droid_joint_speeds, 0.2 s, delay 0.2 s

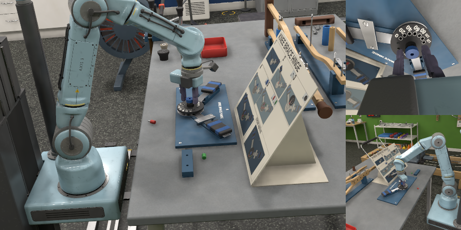R joints -7 11 11 115 -20 64 129, 439 115 860, -1 0 -100, -80 60 0, 35. Torso joints 308. Base. Camera 447 -1239 1527, -5 88 -47, 100 1 -9

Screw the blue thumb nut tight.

[0.15, 0.05, 0.27, -0.06, -0.06, 0.05, -1.89, 0.51, 0.000, 0.000, 0.000, 0.00]
